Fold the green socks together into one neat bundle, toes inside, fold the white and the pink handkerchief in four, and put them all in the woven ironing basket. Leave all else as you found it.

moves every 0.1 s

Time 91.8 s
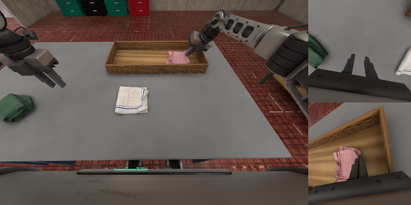C556 R549587394466587536594534506002e582533303 L409573318500600500600500501029e373521256 E500556

R503491497 L506501501
R507481494 L513502501
R507470491498500498500e512480496 L520502502500499500500
R505462488496500496500e508472496 L524503503
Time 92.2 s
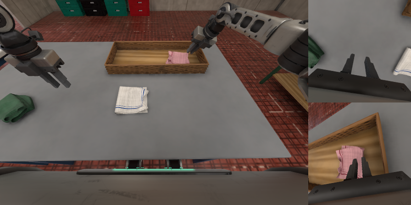C556 R551579391467588536594533506013e587528302 L414573319500600500600500502032e374520259 E500556

R504457482494500494500e507471496 L529505503
R505459473493500493500e511473494 L534505503500499499500
R508471461491500492500 L538504503
R511486450490499491500 L539505503
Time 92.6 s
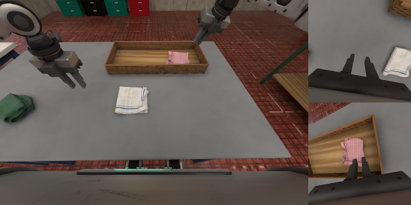C556 R554563379477594526597523503013e593516298 L429575320500600500600500503032e378518268 E500556

R512495445490499492500 L539506504500499499500
R511498444491500492500 L538507504e517495526
R511498444492500492500 L537508504500499499500e519495526
R512499444491499493500 L536509504
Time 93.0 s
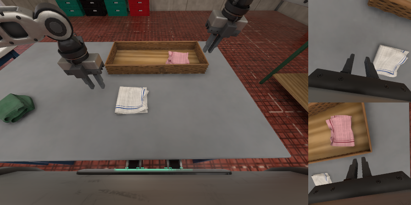C556 R559561355489598514599511501013e605512288 L445579322501600499600499504032e386517280 E500556

R511499446491499493500 L532511504501499499500
R510499451492500494500 L528511503
R508498459493500495500e512495484 L522508502
R506499469495500496500 L517506502
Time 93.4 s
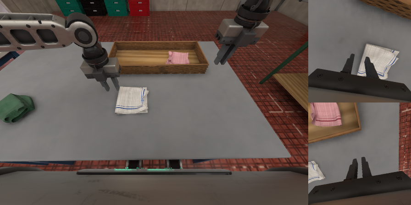C556 R563560334498600503600502501013e613511279 L458583323502600500600498505032e394518289 E500556

R503500483497500498500 L509503501
hold
R500500499 L500500500
hold
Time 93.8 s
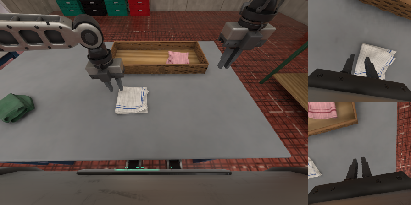C556 R564560330500600501600500501013e614510277 L460584323502600500600498505032e396518290 E500556

L500501500
L501507501
L503513502
L504515503499501499500
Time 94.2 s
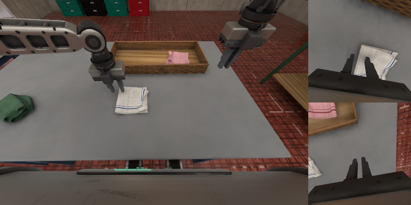C556 R564560330500600501600500501013e614510277 L461587324502600500600498505032e396519291 E500556

L503515503e504505504
L502514501e503504503
L501512500e502504502
L500507500e501503501
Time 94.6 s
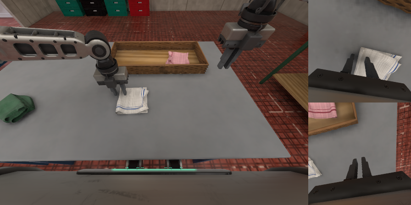C556 R564560330500600501600500501013e614511278 L462593324503600499600497504032e398522293 E500556

hold
hold
hold
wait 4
L502503500500500500492
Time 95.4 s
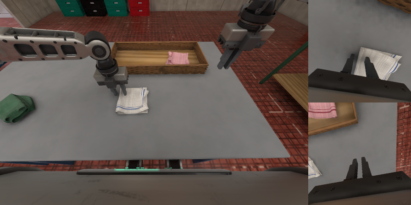C556 R564561330500600501600500501013e614511278 L462593324503600500600497504029e398522293 E500556

L505503501
L504503500500500500492
L504503500
L503503500500500500493
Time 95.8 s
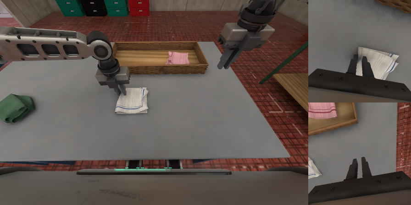C556 R564561330500600501600500501013e614511278 L464593325504600500600496504008e399522293 E500556

L505503500500500499500
L504503500500500499497
L504503500500500498500
L502503500499500499497
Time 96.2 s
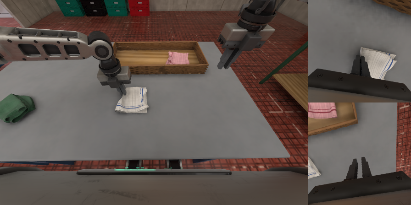C556 R564561330500600501600500501013e614511278 L465593325506600500600494504002e399523294 E500556

hold
L501503499500500500500
hold
hold
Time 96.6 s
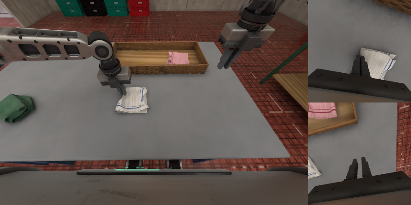C556 R564561330500600501600500501013e614511278 L465593325506600501600494504002e399523294 E500556

L504491498
L509478497
L512465497500500501500
L514457497e511476504
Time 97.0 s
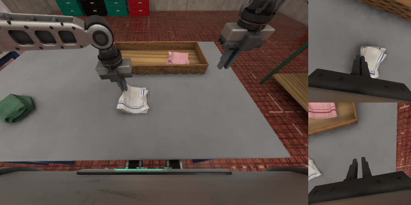C556 R564560330500600501600500501013e614510277 L469582323505600500600495504002e400519294 E500556

L515453497499500501500
L516453498
L517454503500500501500
L517454509501501500500
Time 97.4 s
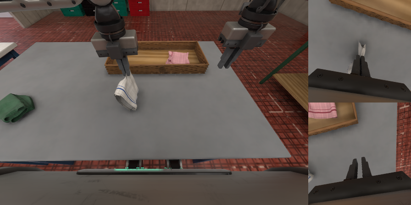C556 R564560330500600501600500501013e614510277 L477560324504600500600496504002e407508296 E500556

L518457518504505498500
L518461526507509496500e517485504
L518466534508510495500e517487504
L517470539508510494500e518491505
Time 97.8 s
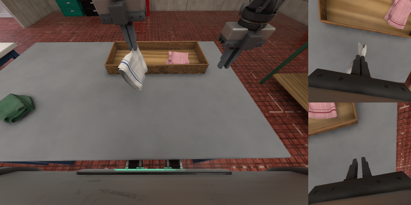C556 R564560330500600501600500501013e614510278 L485544336511599508599490491002e415502298 E500556

L516475543508511494500
L515480546509510495500
L514487548508507495500
L513492549506505494500
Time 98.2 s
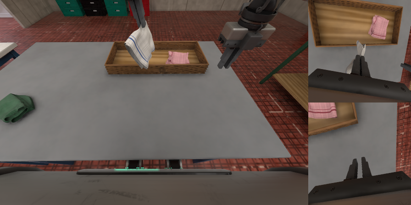C556 R564560330500600501600500501013e614510277 L491536357521596517596483476002e425501302 E500556

L511498550505504494500
L510503548505504495500
L508504541505503496500
L506503531504502497500
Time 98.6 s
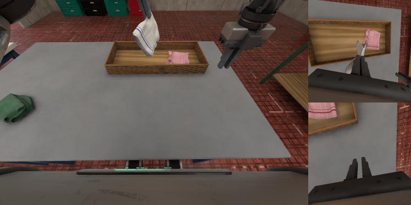C556 R564560330500600501600500501013e614510277 L495536375529593521593478470002e440505306 E500556

L503501517
L501501506
L500500501501500500500
hold
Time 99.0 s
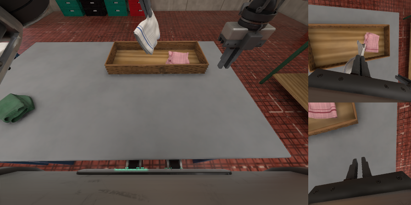C556 R564560330500600501600500501013e614510277 L496536378530593523592478469002e445506306 E500556

hold
hold
hold
hold
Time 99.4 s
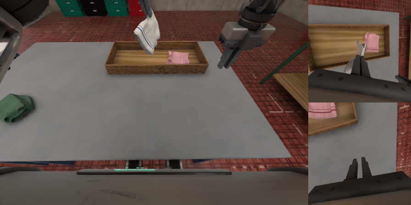C556 R564560330500600501600500501013e614510277 L496536378530593523593478469002e444506306 E500556

hold
hold
hold
hold
hold
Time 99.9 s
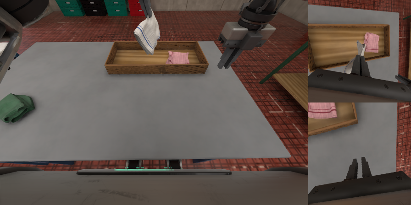C556 R564560330500600501600500501013e614510277 L496536378530593523593478469002e444506306 E500556

L501513502500501498500
L502527505499501497500e494512502
L500537508499500496500
L497539508499500495500
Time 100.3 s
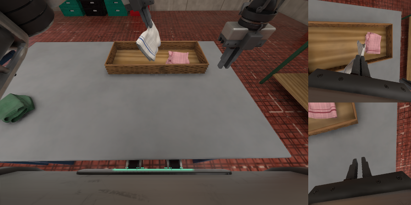C556 R564560330500600501600500501013e614510277 L496548380534592521591473469002e442510307 E500556

L487537510499499495500
L476532512500497495500
L470527512500496494500
L466524512500496495500
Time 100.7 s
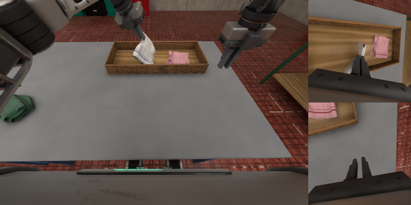C556 R564560330500600501600500501013e614510277 L486562386541589522590465473002e434520308 E500556

L465525511501495497500
L466527510502494498500
L467529509502493500500e480513495
L468530507502493501500e481511494
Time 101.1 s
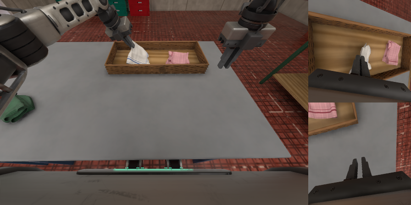C556 R564560330500600501600500501013e614510277 L471574390540587529592465481002e425527307 E500556

L470530507502493501500
L471529506502494501500
L476523505502495501500
L482517504501496501500
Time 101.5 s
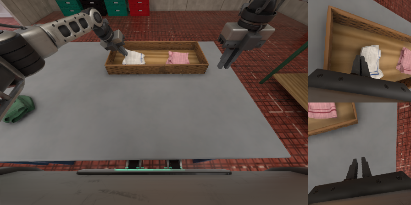C556 R564560330500600501600500501013e614510277 L459586392536587534593466488002e419533304 E500556

L491509502
L497503501501499500500
hold
hold
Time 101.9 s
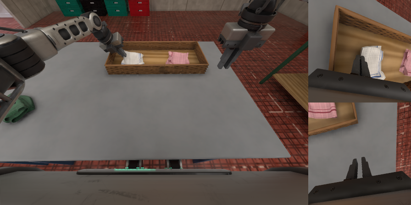C556 R564560330500600501600500501013e614510277 L457587393535587536594466489002e419534304 E500556

hold
L496491497499500500511
L493480494
L493467491499497500500
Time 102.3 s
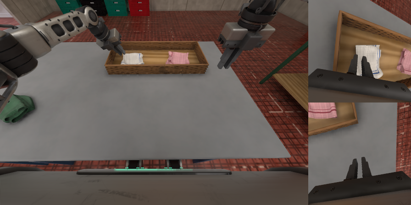C556 R564560330500600501600500501013e614510277 L456582391535587535594466490013e416532303 E500556

Re500501500 L493459488497493501500e484474494
L489456482495490501500
L482461475493488501500
L470478469492486502500
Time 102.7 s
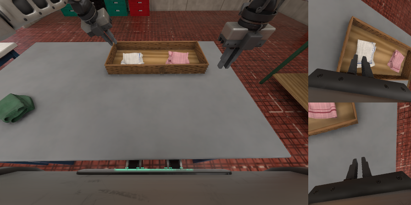C556 R564560330500600501600500501013e614510278 L449564382528590533594468508013e407521299 E500556

L460494464492485502500
L456503462493486501500
L455505462493488501500e465498467
L455505462493488501500e469498467
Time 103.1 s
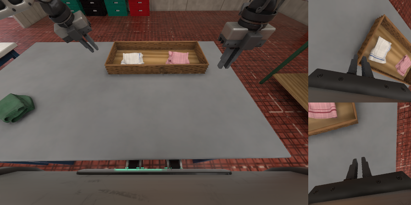C556 R564560330500600501600500501013e614510277 L430565366519594528591472531013e391519286 E500556

L456505462493488501500e472500466
L456505461493488502500
L456505461493488502500
L457504462494488502500
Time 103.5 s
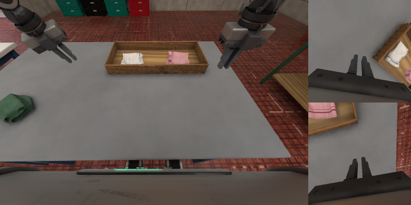C556 R564560330500600501600500501013e614510277 L410567349512597522584478550013e380520271 E500556

L457504462494488501500
L457504462493488501500
L456504462493488502500
L456504462493488502500
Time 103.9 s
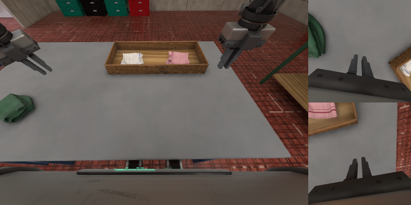C556 R564560330500600501600500501013e614510277 L391568332506599515574485566013e373523256 E500556

L457504462493488501500
L457506462493487501500
L457507462493486502500
L459510464494488502500
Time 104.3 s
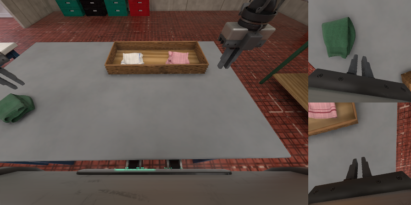C556 R564560330500600501600500501013e614510277 L372571315502600506559494581013e370525242 E500556

L463513467495491501500
L470514473496492501500
L479511480496494501500
L489506490498497501500
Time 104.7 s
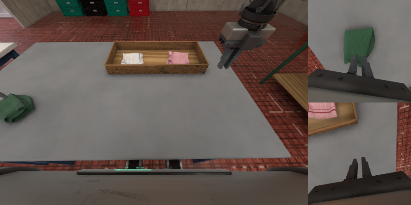C556 R564560330500600501600500501013e614510277 L360576305501600500550500586013e370527234 E500556

hold
hold
hold
hold
L500508499500500500540
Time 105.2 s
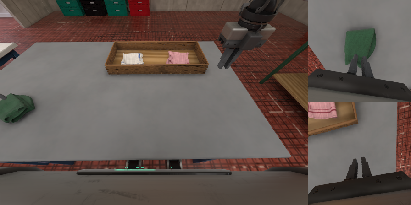C556 R564560330500600501600500501013e614510277 L360577304500600500550500587013e370527233 E500556

L500517498500500500540
L500525498500500500540
L500528499500500501540
L500527499500500501540
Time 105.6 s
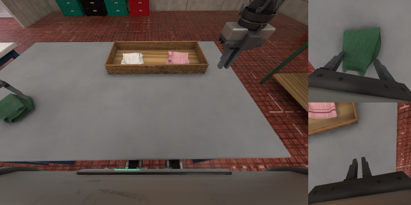C556 R564560330500600501600500501013e614510277 L360588304500600500550500587099e370527232 E500556

L500522499500500500521
L499512500
hold
L500501500
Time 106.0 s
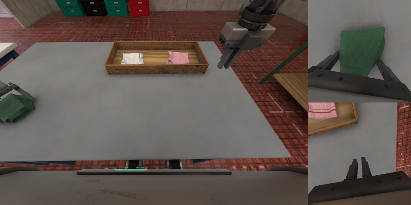C556 R564560330500600501600500501013e614510278 L360592304500600500550500587110e370527233 E500556

hold
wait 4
L500501500500500500460
L500501500500500500460
L500501500499500500460
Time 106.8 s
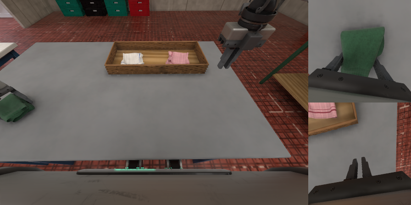C556 R564560330500600501600500501013e614510277 L360592304500600501550499587070e370527233 E500556

L500500499499500500490
L500501499499500500490
L499501499500500500490
L500501500500500500490
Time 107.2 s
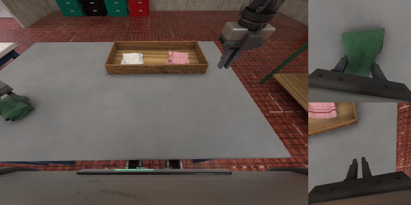C556 R564560330500600501600500501013e614510277 L360592304500600500550500587053e370527233 E500556

L500501500500499500490
L500501500499500500490
L500501500499500500490
L500501500500500500490
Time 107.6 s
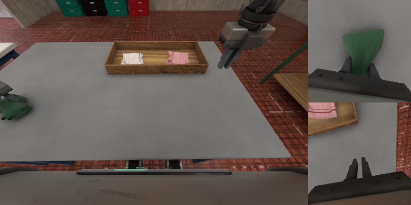C556 R564560330500600501600500501013e614510277 L360592304500600500550500587037e370527233 E500556

L500501499500500500490
L500501499500500500490
L500501500500500500490
hold
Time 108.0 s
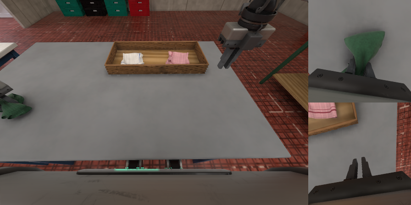C556 R564560330500600501600500501013e614510278 L360592304500600500550500587019e370527233 E500556

hold
hold
L499501500499500500497
hold
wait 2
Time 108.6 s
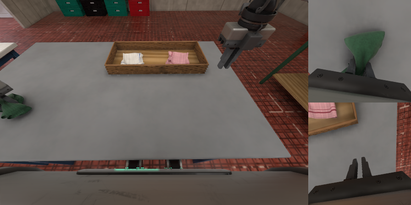C556 R564560330500600501600500501013e614510278 L360592304500600500550500587018e370527233 E500556

L506486503501503501500
L513470507502506501500
L519458512502508501500
L523453515502509502500
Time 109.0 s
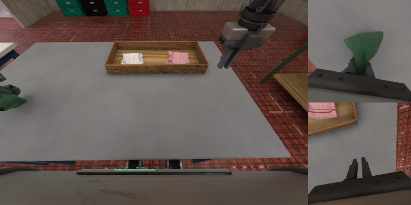C556 R564560330500600501600500501013e614510278 L366578307499600502558499582018e370527233 E500556

L531457518503508502500
L539465521503508501500
L545477525503511501500
L549488528503514502500
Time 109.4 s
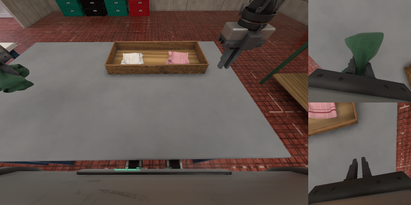C556 R564560330500600501600500501013e614510277 L384565317497600507569497572018e370525242 E500556

L551496529503513502500
L552499529503511502500e509493537
L552500528503510501500e511492538
L551499528503510501500
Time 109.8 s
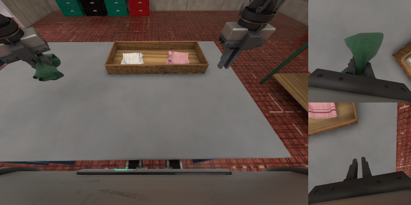C556 R564560330500600501600500501013e614510278 L407564329495599512581496559018e374522258 E500556

L551500528503510501500
L552500528503510501500
L552499528503510501500
L552499529503510501500e528492539
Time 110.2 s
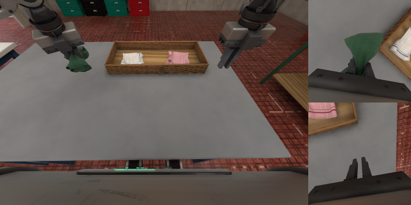C556 R564560330500600501600500501013e614510277 L430564342496598517589496546018e383520277 E500556

L551500528503511502500e531492537
L551499528503511502500
L552499528503510501500
L552499528503510501500
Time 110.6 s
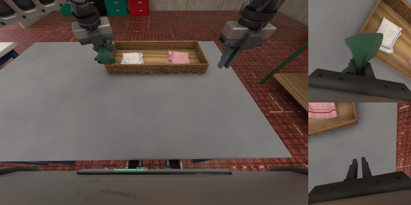C556 R564560330500600501600500501013e614510277 L453564354496598521595497532018e399518293 E500556

L552499528504510501500
L552500528504510501500
L551500528503510502500e548497521
L551500529503511502500e552497518
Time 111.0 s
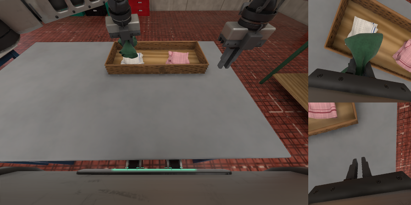C556 R564560330500600501600500501013e614511277 L476564366497597526599498517018e420518304 E500556

L552501529504513502500e553500513
L550507528505514502500e554504510
L545520525503509501500
L538533521502504500500
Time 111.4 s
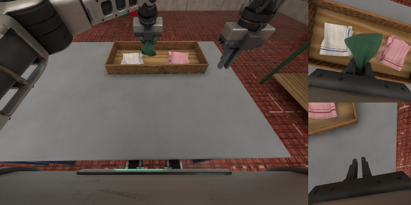C556 R564560330500600501600500501013e614510278 L497570378500595530600500501018e444520309 E500556

L526543515501501500500
L514545509
L506539505
L504528503
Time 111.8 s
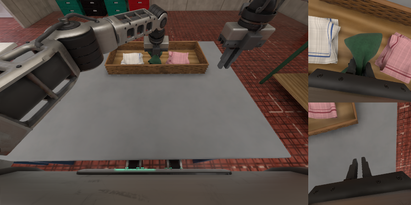C556 R564560330500600501600500501013e614510277 L503587381500595531600500501018e458530308 E500556

L502515502
hold
hold
hold
hold
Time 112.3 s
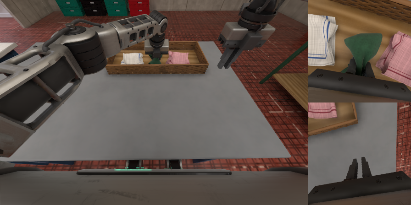C556 R564560330500600501600500501013e614510278 L504590381500595531600500501018e460532307 E500556

hold
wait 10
L500499500500500500540
L500493499500500500540
L500484498499500500540
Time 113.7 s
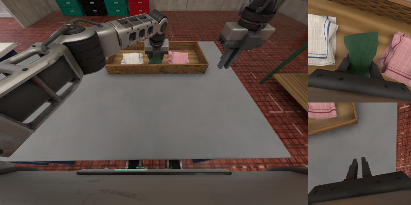C556 R564560330500600501600500501013e614510277 L503589381500595531600500501058e459532307 E500556

L500471495497500500537
Re500500500 L500462491496501500500e495477501
L495455486496500500500
L488454480495500500500
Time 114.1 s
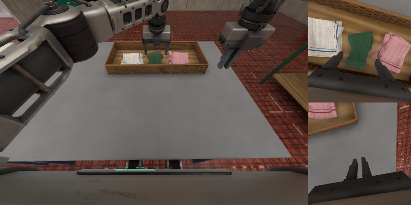C556 R564560330500600501600500501013e614510277 L503573377500596526600500501095e456523308 E500556

L476465472494500500500
L465479465493500500500
L458490462493500500500e441494495
L455496462493500500500e442496490
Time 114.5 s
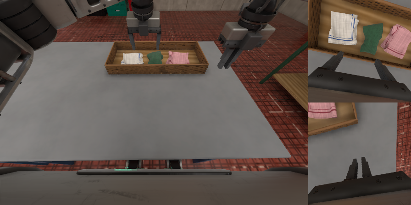C556 R564560330500600501600500501013e614510277 L489562363500598518600500501095e434517308 E500556

L455499461493500500500
L455499461494500500500
L455500461494500500500
L455500461494500500500
